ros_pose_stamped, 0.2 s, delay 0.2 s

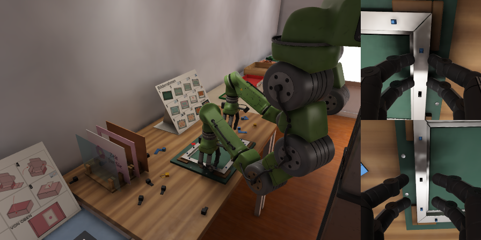R 424 -239 76, 0 3 -100, -1 100 3, 30, tips 19 -23 146, 18 23 147, -18 23 146, -18 -23 146. L 386 44 32, 0 -3 -100, 0 100 -3, 14, tips 19 15 146, 18 -15 146, -18 -15 146, -18 15 146. Base. Camera -10 782 668, 53 -72 -44, -82 -58 -3
right_pose: {position: {x: 0.4240, y: -0.2386, z: 0.0755}, orientation: {x: -0.007, y: 1.000, z: 0.015, w: 0.000}}
right_gripper: {position: 0.0298}
right_thumb: {thumb_x: 0.0186, thumb_y: -0.0229, thumb_z: 0.1464}
right_index: {index_x: 0.0184, index_y: 0.0229, index_z: 0.1467}
right_middle: {middle_x: -0.0184, middle_y: 0.0229, middle_z: 0.1462}
right_ring: {ring_x: -0.0184, ring_y: -0.0230, ring_z: 0.1464}
left_pose: {position: {x: 0.3864, y: 0.0436, z: 0.0323}, orientation: {x: 0.001, y: -1.000, z: 0.017, w: 0.000}}
left_gripper: {position: 0.0144}
left_thumb: {thumb_x: 0.0185, thumb_y: 0.0151, thumb_z: 0.1462}
left_index: {index_x: 0.0184, index_y: -0.0153, index_z: 0.1462}
left_middle: {middle_x: -0.0184, middle_y: -0.0155, middle_z: 0.1460}
left_ring: {ring_x: -0.0184, ring_y: 0.0150, ring_z: 0.1461}
base: {forward: 0.0000, left: 0.0000, turn_left: 0.000}

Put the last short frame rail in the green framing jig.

right_gripper: {position: 0.0299}
right_thumb: {thumb_x: 0.0187, thumb_y: -0.0222, thumb_z: 0.1464}
right_index: {index_x: 0.0184, index_y: 0.0234, index_z: 0.1467}
right_middle: {middle_x: -0.0184, middle_y: 0.0232, middle_z: 0.1461}
right_ring: {ring_x: -0.0184, ring_y: -0.0226, ring_z: 0.1464}
left_pose: {position: {x: 0.3861, y: 0.0443, z: 0.0297}, orientation: {x: 0.001, y: -1.000, z: 0.017, w: -0.001}}
left_gripper: {position: 0.0255}
left_thumb: {thumb_x: 0.0185, thumb_y: 0.0221, thumb_z: 0.1466}
left_index: {index_x: 0.0184, index_y: -0.0224, index_z: 0.1466}
left_middle: {middle_x: -0.0184, middle_y: -0.0225, middle_z: 0.1464}
left_ring: {ring_x: -0.0184, ring_y: 0.0220, ring_z: 0.1465}
base: {forward: 0.0001, left: 0.0000, turn_left: 0.000}
